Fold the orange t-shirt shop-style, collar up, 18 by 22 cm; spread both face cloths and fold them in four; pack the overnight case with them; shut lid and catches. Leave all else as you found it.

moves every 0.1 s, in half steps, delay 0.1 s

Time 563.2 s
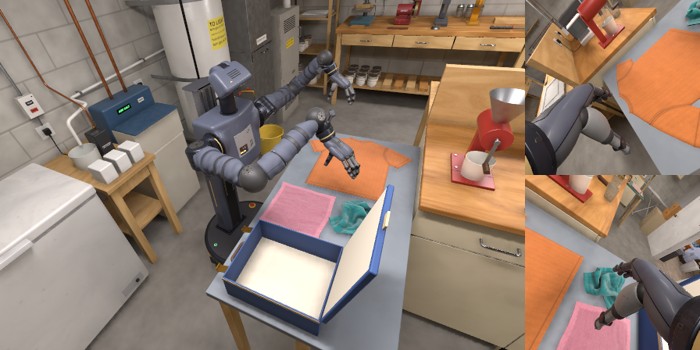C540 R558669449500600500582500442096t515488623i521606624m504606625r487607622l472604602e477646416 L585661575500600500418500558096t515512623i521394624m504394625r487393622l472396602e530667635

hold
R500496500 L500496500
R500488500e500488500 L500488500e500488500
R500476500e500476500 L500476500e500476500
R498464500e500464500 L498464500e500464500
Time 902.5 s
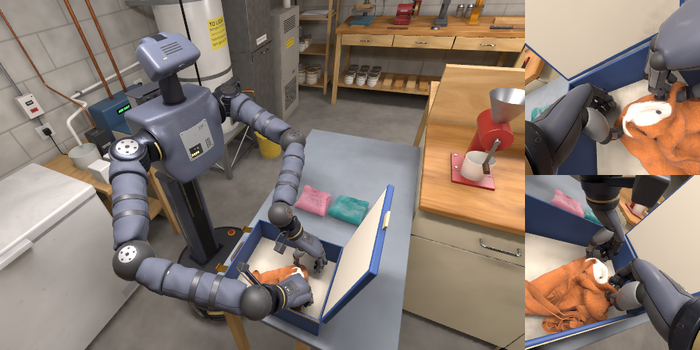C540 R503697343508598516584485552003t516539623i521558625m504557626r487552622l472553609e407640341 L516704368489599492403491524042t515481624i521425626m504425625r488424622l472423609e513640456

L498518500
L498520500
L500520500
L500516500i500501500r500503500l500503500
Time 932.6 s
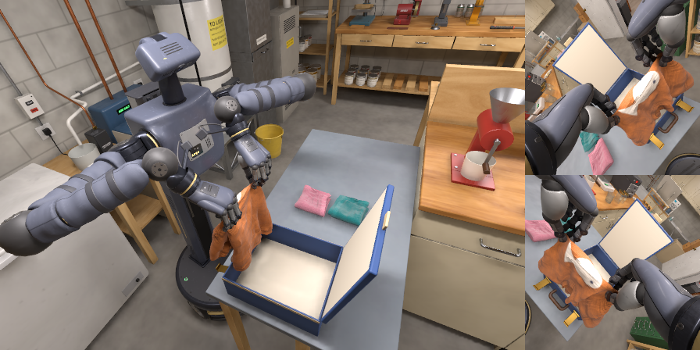C540 R462634365501600503599499488003t515539623i521558625m504557625r487552622l472553609e364606339 L479634397498600497434501575000t516459624i521444626m504445625r487450622l472449609e523595472

hold
hold
hold
R502490500500500498500 L502490500500500498500
R502480498498500496500 L502480498498500496500e496482504
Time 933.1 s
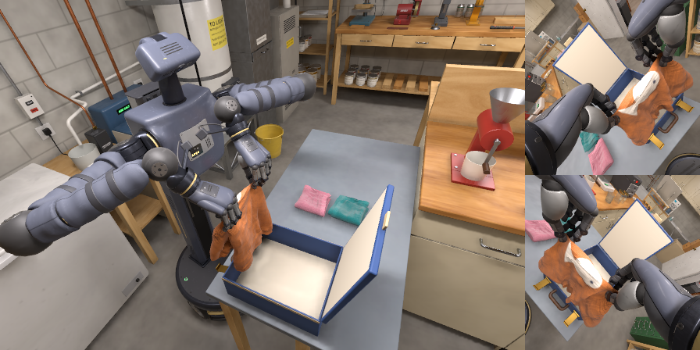C540 R462634365501600503599499488003t515539623i521558625m504557625r487552622l472553609e364606339 L479634397498600497434501575000t516459624i521444626m504445625r487450622l472449609e523595472

R502476498498500496500 L502474498
R502476498 L502476498498500498500
R504476498500500498500 L502476498498500496500
R504476498498500496500 L504476498
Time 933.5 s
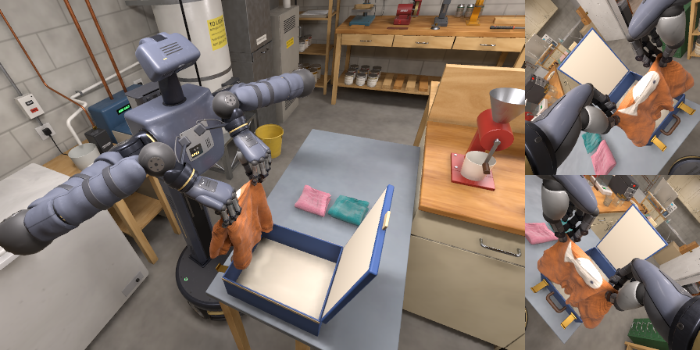C540 R463629364504600502599497488003t515539623i521558625m504557625r487552622l472553609e364605339 L480629397500600496434503575000t516459624i521444626m504445625r487450622l472449609e523592472

R504476498498500496500 L504476498500500496500
R506478499498500496500 L506478499
R510480499498500496500 L508480499498502496500
R514480498498500496500 L514482498498502496500
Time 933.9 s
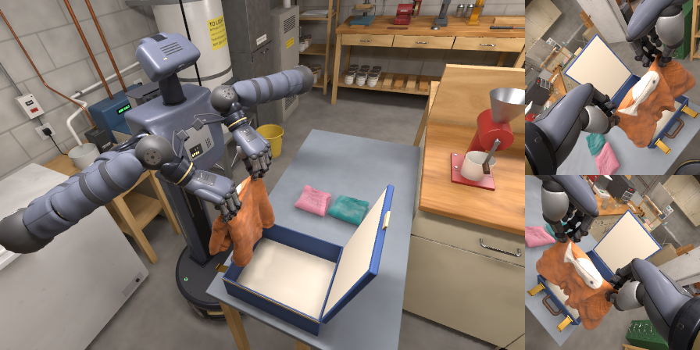C540 R464625364506600501599494489003t515539623i521558625m504557625r487552622l472553609e365604339 L480624396503600495434505575000t516459624i521444626m504445625r487450622l472449609e522589472

R516482498498500496500 L518482498498500496500
R518484498498498496500 L518482498498500496500
R518484498498498496500 L518484500498500496500
R518484498498500496500e510484501 L518484500498500496500
